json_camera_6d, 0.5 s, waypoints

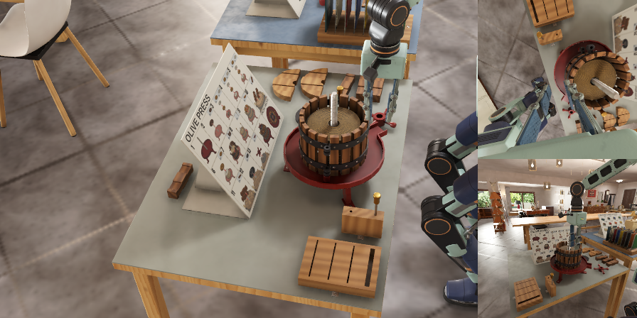R 337 -114 1512, 9 71 70, -96 -13 25, 34. Base. Camera 1274, -9 -72 -69
{"arm": {"position": [0.337, -0.114, 1.512], "rotation": [-0.266, 0.692, -0.671, -0.960, -0.127, 0.250], "gripper": 0.034}, "base": [0.000, 0.000, 0.000]}

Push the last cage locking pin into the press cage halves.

{"arm": {"position": [0.326, 0.053, 1.470], "rotation": [-0.259, 0.687, -0.679, -0.962, -0.120, 0.245], "gripper": 0.034}, "base": [0.000, 0.000, 0.000]}
